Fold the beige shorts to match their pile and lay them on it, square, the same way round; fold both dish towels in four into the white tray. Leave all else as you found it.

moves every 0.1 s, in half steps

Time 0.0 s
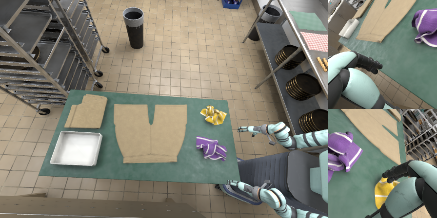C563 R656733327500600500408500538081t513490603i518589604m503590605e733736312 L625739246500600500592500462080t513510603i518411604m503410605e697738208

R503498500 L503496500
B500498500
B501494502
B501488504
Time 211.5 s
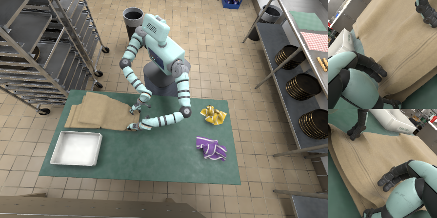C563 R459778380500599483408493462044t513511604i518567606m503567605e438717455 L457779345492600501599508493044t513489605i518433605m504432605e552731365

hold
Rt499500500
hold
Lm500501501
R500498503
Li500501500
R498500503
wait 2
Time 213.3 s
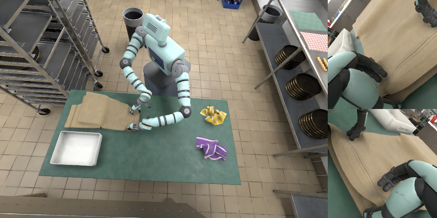C563 R459779380500599483408493462042t513512605i518567606m504567605e439718455 L457779345492600501599508493043t513489605i518433605m504433605e552732365

hold
R499500502 Lt500499500
R499500502t499499500
hold
Li500499500
Lm499500501
Rm499501501 Lt499498500
Rt500499500
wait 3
Lm501500500
Rt500499500
Rt500501500i500497500m500498500 Lt500497500i500502500m501503500
R496502502t500505500i500495500m500495500 L499502502t500495500i500505500m500506500
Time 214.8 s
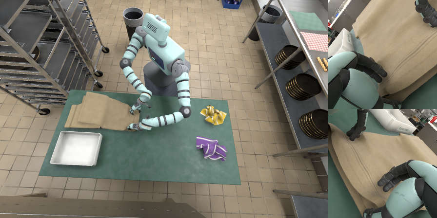C563 R459779380499599483408493462043t513512605i518567606m503567605e439718455 L457779345492600501599508493043t513489604i518433605m504433606e552732365

R494502501i500495500 L496502502
R494500501500500500500i500494500m500495500 L493502503t500495500i500505500m500506500
R494500501499500502500t500504500i500494500m500495500 L493502503t500495500i500505500m500506500
R494502501t500504500i500494500m500495500 L495502504i500505500m500506500
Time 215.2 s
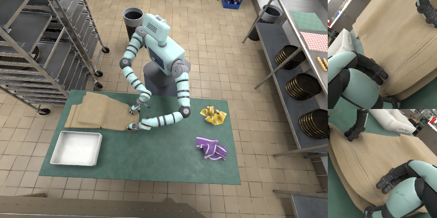C563 R457779379499598483408492462033t513516605i518560606m503562605e438718456 L456779345492600501599508493033t513485605i518438605m504439606e551732365

R494502501499500502500t500505500i500493500m500495500 L495502504500500503500t500496500i500505500m500506500
R494502501499500502500t500505500i500493500 L495502504t500495500i500505500m500506500
R494502501498500503500t500505500i500493500m500496501 L495502504500500503500t500495500i500505500m500506500
R494502501t500505499i500493499m500496500 L493504503500500503500t500494500i500505500m500506499
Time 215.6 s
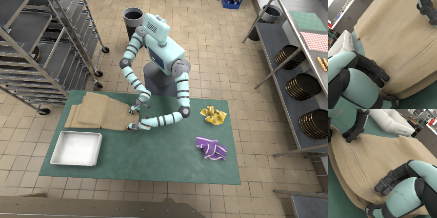C563 R456779379497598481408490462024t513519605i518554606m503557605e438718456 L454779346490599501599510493024t513482605i518444605m503445606e550733365

R493502500499502504500t499506499i500492499m500496500 L494504501500500503500t500494500i500505500m500506499
R493504500498502506500i500493499m500495500 L494504501499500504500t500494499i500505500m500506499
R496502499497500505500t499504500i500494500m500496500 L493504503501500506500t500493500i500505500m500506500
R496502499498500503500i500494500m500496501 L495502504501500506500i500506500m500505500
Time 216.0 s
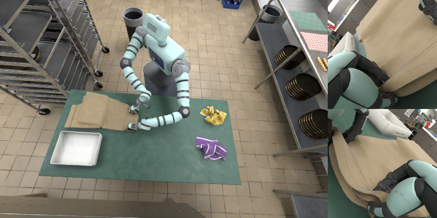C563 R455779378493598480408486463014t513523604i518547606m504552605e439718455 L453779346487599501599513493015t513478605i518449605m503451605e550734365

R494504501499500504500t500504500i500494499m500496500 L495502504501500506500t500494500i500505500m500505500
Rt500505500i500493498m500495500 L496502502t500492500i500506500m500506500
Rt499502500i500494498m500495500 Lt500491499i500507499m500506499
R499504502t499501500m500495500 Lt500496499i500507499m500507499
